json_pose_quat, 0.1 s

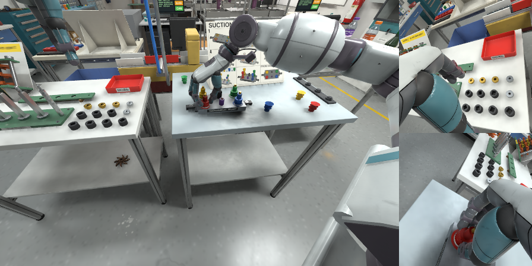R 621 -384 56, 0 -1 -100, 56 83 -1, 20, tips 17 37 152, 34 76 153, 9 79 154. L 768 -45 265, 0 0 -100, -100 0 0, 119, tips 22 14 152, 30 -130 154, 6 -130 154. Base. Camera 239 -51 378, 55 -44 -71, -62 -78 0
{"right": {"position": [0.621, -0.384, 0.056], "rotation": [0.000, -0.292, -0.956, 0.003], "gripper": 0.020, "thumb": [0.017, 0.037, 0.152], "index": [0.034, 0.076, 0.153], "middle": [0.009, 0.079, 0.154]}, "left": {"position": [0.768, -0.045, 0.265], "rotation": [0.000, 0.707, -0.707, 0.000], "gripper": 0.119, "thumb": [0.022, 0.014, 0.152], "index": [0.030, -0.130, 0.154], "middle": [0.006, -0.130, 0.154]}, "base": [0.000, 0.000, 0.000]}

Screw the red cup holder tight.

{"right": {"position": [0.622, -0.384, 0.056], "rotation": [0.000, -0.362, -0.932, 0.003], "gripper": 0.006, "thumb": [0.033, 0.067, 0.141], "index": [0.031, 0.066, 0.150], "middle": [0.008, 0.061, 0.146]}}
